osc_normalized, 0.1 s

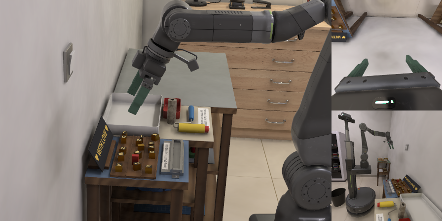R 501 -79 1210, 44 0 -90, 0 100 -1, 110. Base. Camera 535 1170 1711, -8 -92 -39, -100 7 4

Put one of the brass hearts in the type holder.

[0.001, -0.002, 0.000, 0.000, 0.000, 0.000, -1.00, -0.030, -0.171, -0.011]
